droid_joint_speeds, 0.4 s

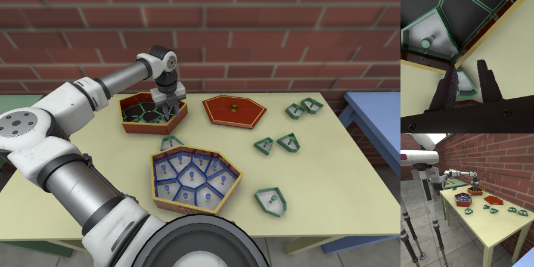R joints -61 100 92 98 81 87 -62, 755 110 98, 0 0 -100, 44 -90 0, 28. Torso joints 616. Base. Head 0 50. Camera 247 0 583, 65 0 -76, 0 -100 0

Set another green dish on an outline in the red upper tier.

[0.33, 0.04, 0.00, 0.22, -0.05, -0.04, -0.59, 0.75, 0.000, 0.000, 0.000, 0.000, 0.00, 0.00]
